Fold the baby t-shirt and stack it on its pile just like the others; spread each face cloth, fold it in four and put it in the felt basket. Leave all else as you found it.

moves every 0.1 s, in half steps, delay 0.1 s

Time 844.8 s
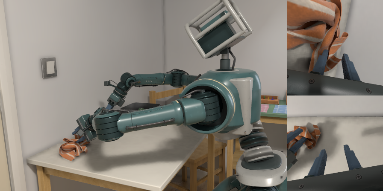C511 R448590588441581496511513599041e546551628 L419606561434557549453418533031e472564460

L494496492
L493498488
L491498486
L491498484500500500497
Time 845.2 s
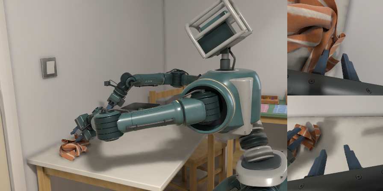C511 R448590588441581496511513599041e546551628 L418605559434557549453418533031e472564459

L491498484
L493500485
L494500490
hold
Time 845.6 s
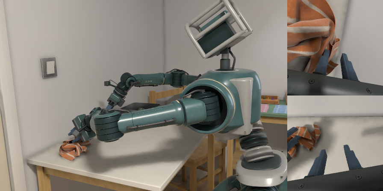C511 R448590588441581496511513599041e546551628 L416605556434557549454418533028e472564456

hold
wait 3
L500502500497500500494
L500504500497500500488
L500506500
